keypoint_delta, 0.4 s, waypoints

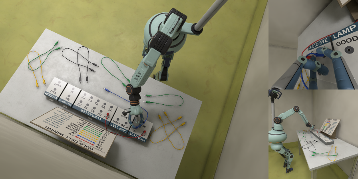R 179 1430 204, 15 49 -86, -8 87 48, 28, tips 0 29 102, 16 9 146, -17 9 146. Base. Camera 1531, 11 95 30, 99 -11 0

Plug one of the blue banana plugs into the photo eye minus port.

R500500500499511506501489494t500500500i491496499m509495499 B500500500
